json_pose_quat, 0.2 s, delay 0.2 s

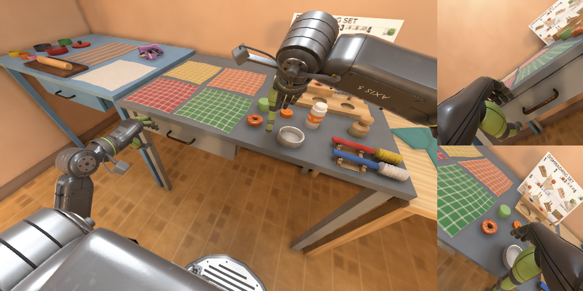R 490 28 959, 0 0 -100, 100 0 0, 96, tips 15 -12 123, 21 106 124, 4 106 125, -13 107 122, -28 104 102. L 390 406 834, 63 -3 -78, -78 2 -63, 49, tips 15 -15 125, 21 -79 126, 4 -79 125, -12 -80 122, -27 -82 109. Base. Head 22 47. Camera 95 32 1226, 64 25 -73, 37 -93 0
{"right": {"position": [0.490, 0.028, 0.959], "rotation": [0.000, -0.707, -0.707, 0.001], "gripper": 0.096, "thumb": [0.015, -0.012, 0.123], "index": [0.021, 0.106, 0.124], "middle": [0.004, 0.106, 0.125], "ring": [-0.013, 0.107, 0.122], "little": [-0.028, 0.104, 0.102]}, "left": {"position": [0.390, 0.406, 0.834], "rotation": [0.229, -0.657, 0.676, -0.243], "gripper": 0.049, "thumb": [0.015, -0.015, 0.125], "index": [0.021, -0.079, 0.126], "middle": [0.004, -0.079, 0.125], "ring": [-0.012, -0.080, 0.122], "little": [-0.027, -0.082, 0.109]}, "base": [0.000, 0.000, 0.000], "head": [0.381, 0.815]}

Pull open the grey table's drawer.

{"right": {"rotation": [0.000, -0.707, -0.707, 0.000]}, "left": {"position": [0.412, 0.375, 0.803], "rotation": [0.306, -0.618, 0.645, -0.330], "gripper": 0.050, "thumb": [0.015, -0.014, 0.125], "middle": [0.004, -0.080, 0.126], "ring": [-0.013, -0.080, 0.122]}}
